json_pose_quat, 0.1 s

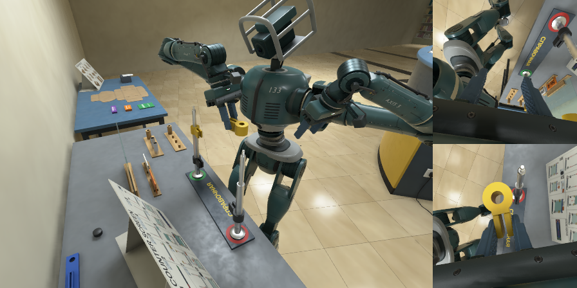R 373 56 418, 0 37 -93, 100 -5 -2, 23. L 237 243 404, -16 -40 -90, 94 -35 -1, 56. Base. Camera 862 435 721, -63 -57 -52, -67 74 0
{"right": {"position": [0.373, 0.056, 0.418], "rotation": [0.136, -0.714, -0.674, -0.130], "gripper": 0.023}, "left": {"position": [0.237, 0.243, 0.404], "rotation": [0.120, 0.801, 0.558, -0.183], "gripper": 0.056}, "base": [0.000, 0.000, 0.000]}

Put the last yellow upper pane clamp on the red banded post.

{"right": {"position": [0.366, 0.093, 0.424], "rotation": [0.130, -0.762, -0.619, -0.141], "gripper": 0.000}, "left": {"rotation": [0.121, 0.801, 0.558, -0.183]}}
